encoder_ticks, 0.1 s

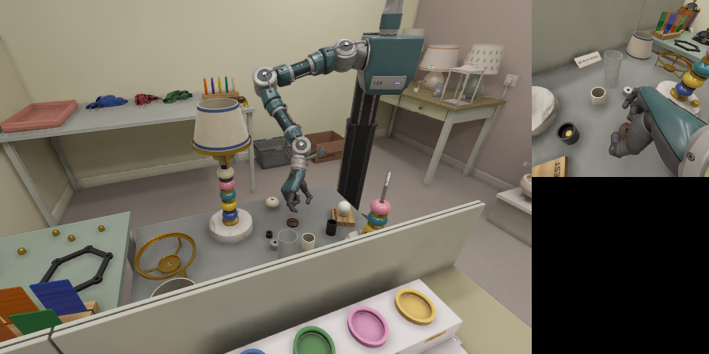R joints 51 70 -93 102 6 -38 132, 518 -320 84, 29 34 -89, 77 -64 0, 33, tips 15 14 110, 15 80 112, 6 44 74, -10 40 66, -21 39 59. Torso joints 748. Base. Camera 1259 -374 659, -85 -9 -52, -9 100 -1
2630,2847,985,3208,2112,1613,3555,33,15,14,110,15,80,112,6,44,74,-10,40,66,-21,39,59,748,0,0,2048

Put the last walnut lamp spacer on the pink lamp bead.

2560,2854,1002,3141,2022,1686,3628,34,15,13,110,15,80,111,6,44,74,-10,40,66,-21,39,59,748,0,0,2048
